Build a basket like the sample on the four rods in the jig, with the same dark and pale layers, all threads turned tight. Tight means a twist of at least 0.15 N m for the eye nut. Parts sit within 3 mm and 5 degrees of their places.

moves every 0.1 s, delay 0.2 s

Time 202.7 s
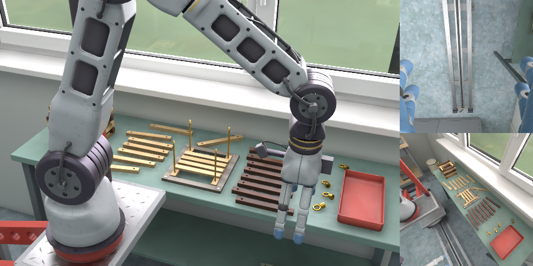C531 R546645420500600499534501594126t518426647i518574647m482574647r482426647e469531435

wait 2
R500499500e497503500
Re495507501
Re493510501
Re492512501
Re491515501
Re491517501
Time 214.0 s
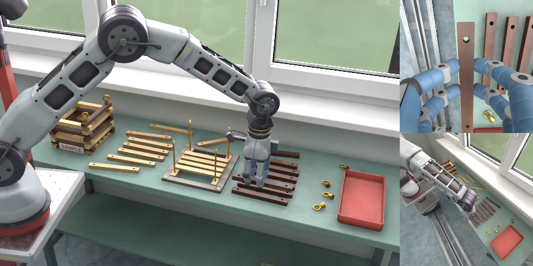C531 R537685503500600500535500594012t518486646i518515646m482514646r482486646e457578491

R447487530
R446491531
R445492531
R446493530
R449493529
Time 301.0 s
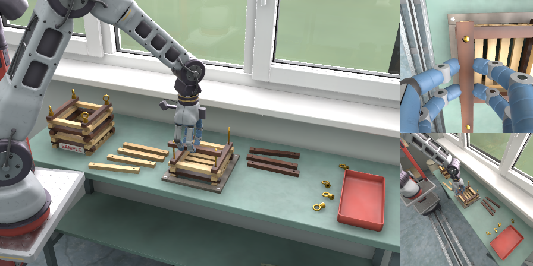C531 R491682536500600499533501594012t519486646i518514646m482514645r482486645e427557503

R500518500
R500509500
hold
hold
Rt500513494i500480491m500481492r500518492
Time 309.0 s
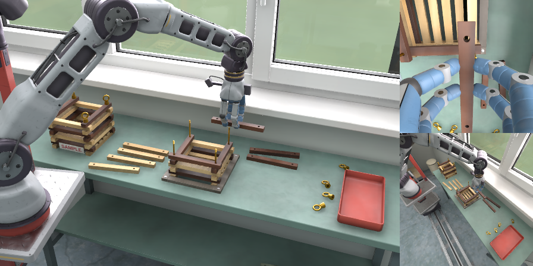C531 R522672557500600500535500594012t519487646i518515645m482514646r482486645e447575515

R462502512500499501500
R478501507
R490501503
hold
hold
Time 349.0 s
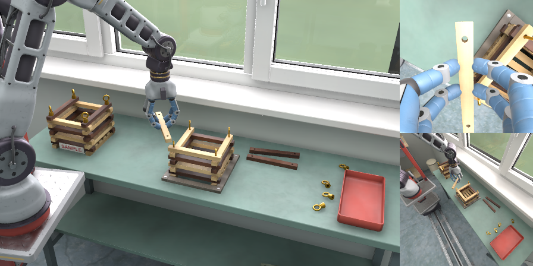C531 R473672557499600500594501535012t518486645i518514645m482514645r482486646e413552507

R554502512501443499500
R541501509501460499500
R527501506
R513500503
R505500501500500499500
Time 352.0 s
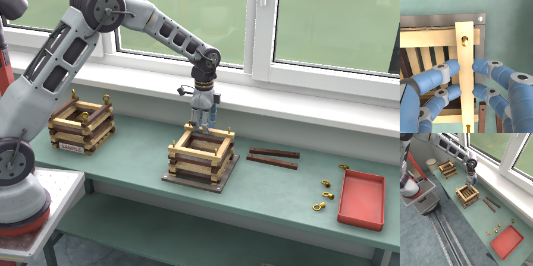C531 R503685568500600500535500594012t518486645i518514645m482514645r482486646e438572521

Rt500511495i500484493m500483493r500517492
Rt500501500i500499500m500499500r500501500
Rt500499500i500501500m500501500r500499500
hold
Rt500499500
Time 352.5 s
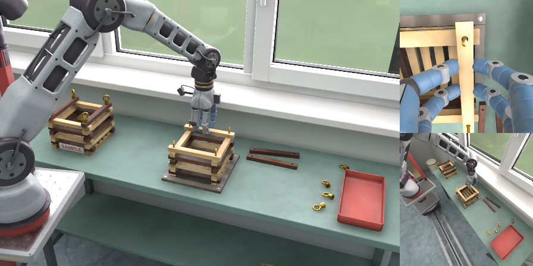C531 R503685568500600500535500594014t518485646i518515646m482515646r482485646e438572521

Ri500500499m500500499r500499500
Rt500498500i500502500m500502500r500498500
hold
Ri500501500
Rt500499500i500502500m500502500r500497500
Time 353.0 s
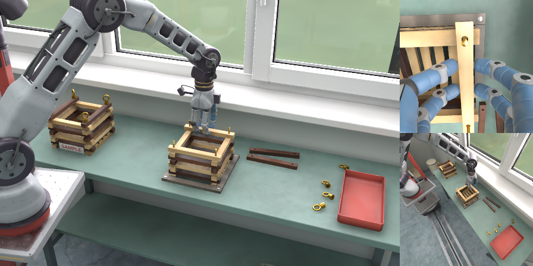C531 R503685568500600500535500594018t518483646i518517645m482517646r482483646e438572521

R500495499t500498500
R500486499t500498501i500503501m500502501
R498477488500499500500t500498501m500502501
R496472471500497500500r500499501
R495470455500495500500
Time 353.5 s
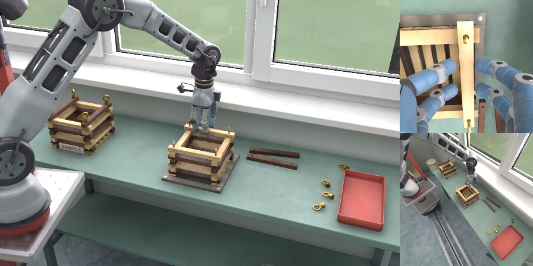C531 R503681567500600500535500594023t518480646i518520646m482520646r482480646e438571521

R494468448500494500500
R494469447499494500500
R494469448499494500500
R495475456499495501500
R496481467500496500500
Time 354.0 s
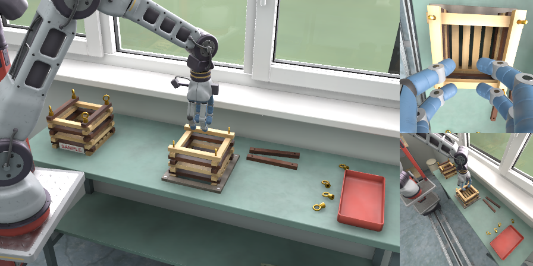C531 R500666544501600500526500596025t518479647i518520646m482521647r482479647e428559506

R497490481
R499494492
R500499499499500501500
hold
hold
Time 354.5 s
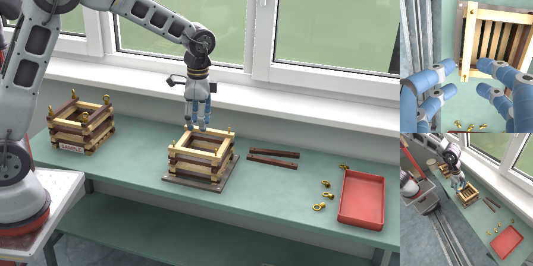C531 R499659532501600500522499598025t518479647i518520646m482521647r482479647e421553498

B501500500
B507499503
B518497508
B531494513
B542491518
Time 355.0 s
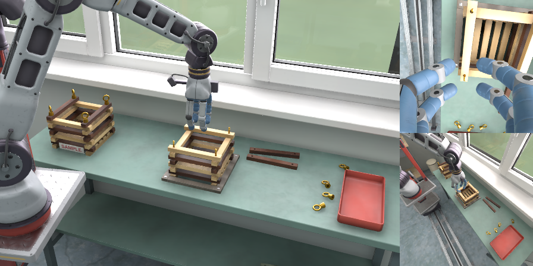C531 R500659533500600500521500598025t518479647i518520646m482521647r482479647e423553498

B552488523
B560486527
B565484529
B567482530
B565480530
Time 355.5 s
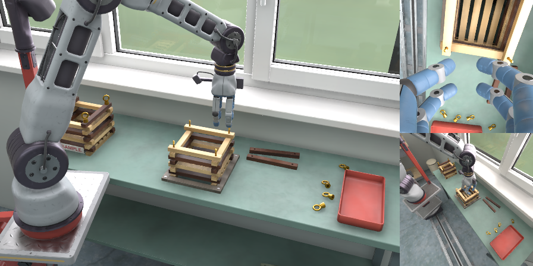C531 R520659539500600500514500599025t518479647i518520646m482521647r482479647e443553498

B562480528
B556481525
B548483522
B537486518
B526490513
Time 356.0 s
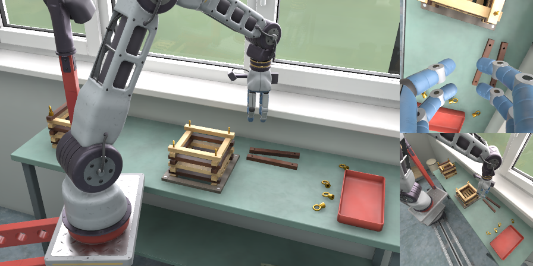C531 R544659546500600500504500600025t518479647i518520646m482521647r482479647e472554498

B513494507
hold
hold
hold
hold
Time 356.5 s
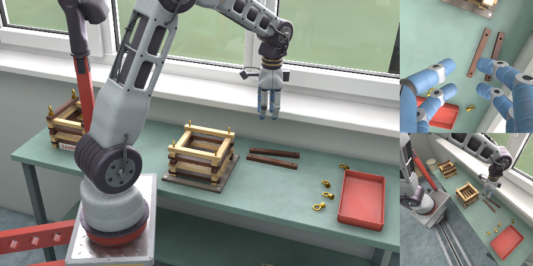C531 R551659548500600500501500600025t518479647i518520646m482521647r482479647e483554499

hold
R501507502500502500500
R502516505500505500500
R504531510500509500500
R506541513500513500500
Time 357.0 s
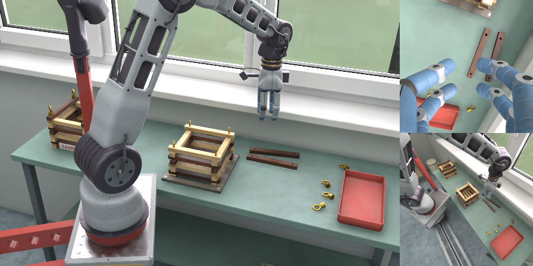C531 R551661549500600500503500600025t518479647i518520646m482521647r482479647e483554499

R507551515500516500500
R507553516500517500500
R507553515500515500500
R506548512500512500500
R503537507501507499500
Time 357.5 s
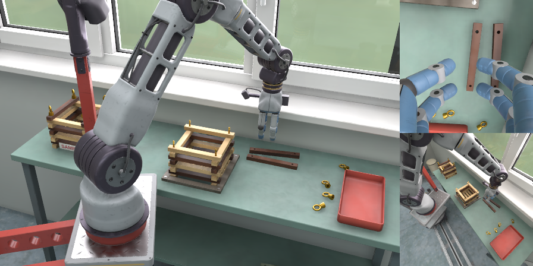C531 R554683556499600499527501596025t518479647i518520646m482521647r482479647e494562509

R501525503501503499500
R500512500
R500505500500500500500
hold
hold
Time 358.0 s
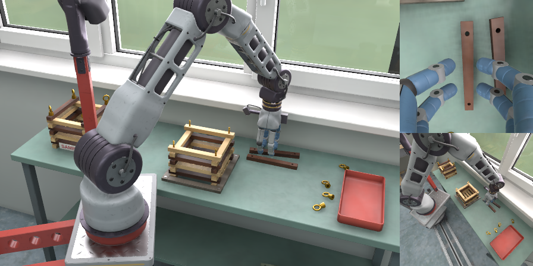C531 R555698558500600500536500593025t518479647i518520646m482521647r482479647e501571516

hold
hold
R499499500
hold
hold
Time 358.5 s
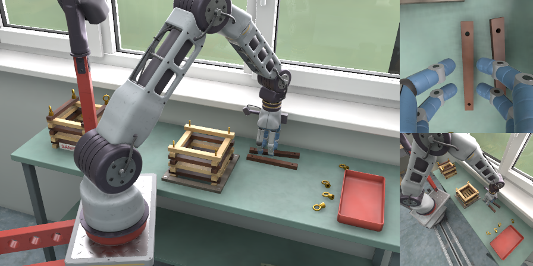C531 R555698558500600500535500594025t518479647i518520646m482521647r482479647e501571516

hold
R501510502
R502519503
R501522502
R500517501
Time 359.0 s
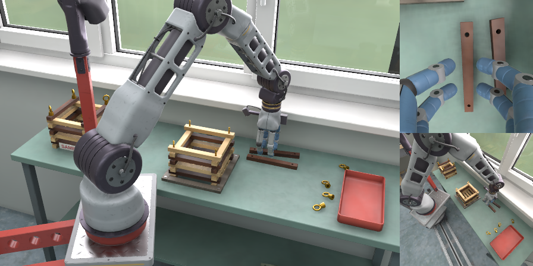C531 R555700559500600500535500594025t518479647i518520646m482521647r482479647e501571516

R500514500
R500511500
R500508499
R500506500
R500504500
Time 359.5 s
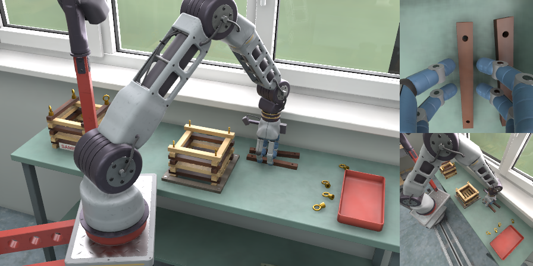C531 R555708559500600500535500594025t518479647i518520646m482521647r482479647e505576519

hold
hold
hold
Rt500503500i500497500m500496500r500504500
Rt500505500i500495500m500495500r500506500
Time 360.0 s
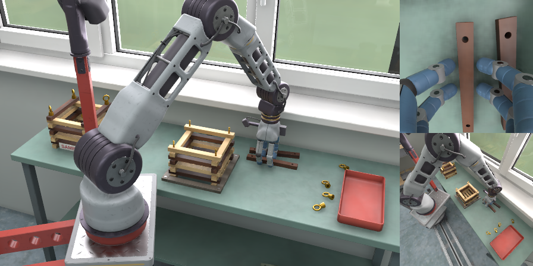C531 R555709559500600500535500594025t518479647i518520646m482521647r482479647e506577520

Rt500505500m500495500
Rt500504500i500495500m500496500r500504500
Rt500507497i500490496m500489496r500511495
Rt500515493i500479490m500478489r500523489
Rt500518491i500475487m500473486r500527486
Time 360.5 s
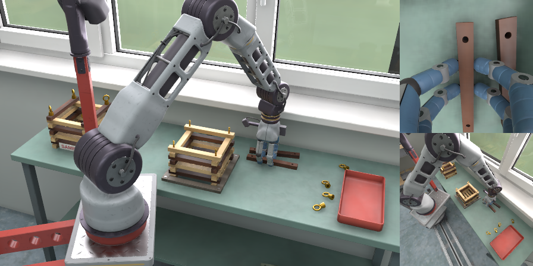C531 R555709559500600500535500594016t518484647i518516647m482516647r482484647e506577520

R500498500t500515493i500477489m500476489r500524489
R500493500t500515493r500524488
R500486500t500516493i500477489m500476489
R500473500
R500456501
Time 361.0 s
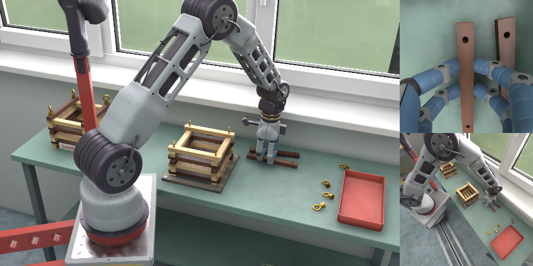C531 R555707559500600500535500594012t518486646i518514645m482514646r482486646e505576519

R499443501500499500500
R497438500500497500500
R486443498500490500500
R469452496500479500500
R453468493499469500500
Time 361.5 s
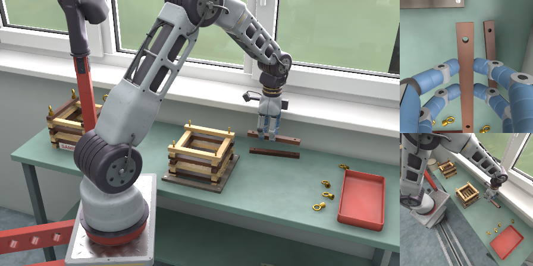C531 R555683559501600500533500595012t518486646i518514645m482514646r482486646e496566512

R443484492499461500500
R438496492499457501500
R436500491500456501500
R436502491500457500500
R436502491500457500500
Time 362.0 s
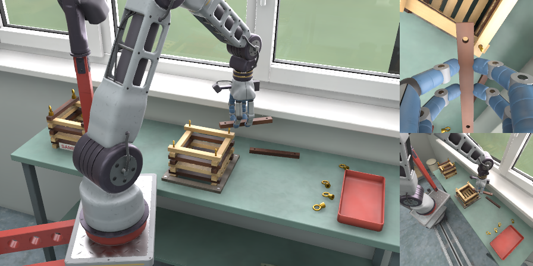C531 R529672556501600500472501596012t518486646i518514645m482514646r482486646e477553503

R437503491500457501500
R439503491500459501500
R449502493500465500500
R462501495500474500500
R478501497500484501500
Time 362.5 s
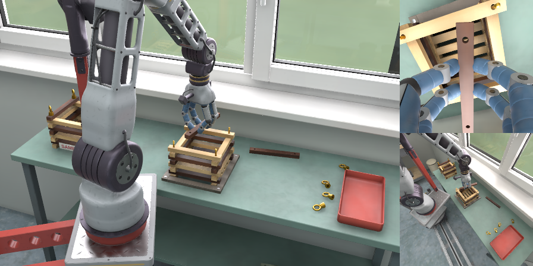C531 R497673551501600500414501552012t518486646i518514645m482514646r482486646e460546494

hold
R498500500
R500500500
hold
R500500500
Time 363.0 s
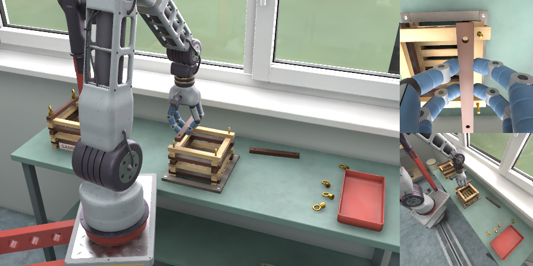C531 R489673550500600500406500534012t518486646i518514645m482514646r482486646e456545491

R494500503
R488501505
R487502505
R491503503
R495504501
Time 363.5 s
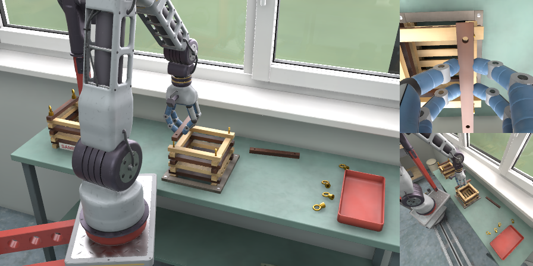C531 R486674552500600500406500534012t518486646i518514645m482514646r482486646e455545491

R498506500
R500508500
R501508500
R500505500
R500502500
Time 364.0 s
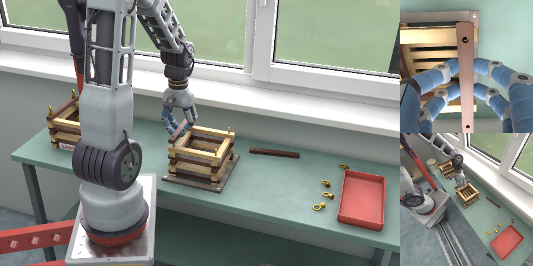C531 R484676552500600500406500534012t518486646i518514645m482514646r482486646e455545493

hold
hold
R500505500
R500509500
R500511500
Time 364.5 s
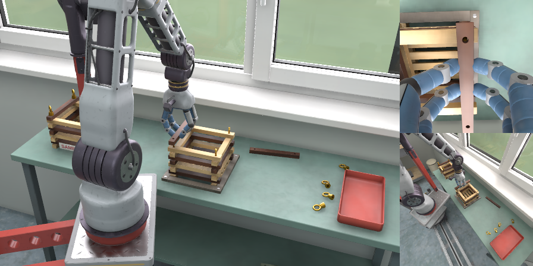C531 R484677552500600500406500534012t518486646i518514645m482514646r482486646e456546494

R500509500
R500506500
hold
hold
Rt500494500i500511500m500511500r500492500
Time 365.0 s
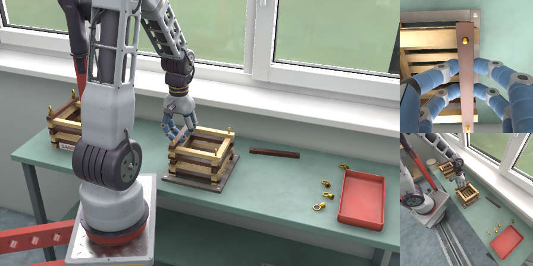C531 R484682552500600500406500534012t518486646i518514645m482514646r482486646e458547497

Rt500491500i500517503m500517503r500491499
Rt500489500i500518504m500519504
Rt500494500i500519503m500519503r500493500
Rt500501501i500518501m500517501r500500501
Rt500504501i500515499m500514499
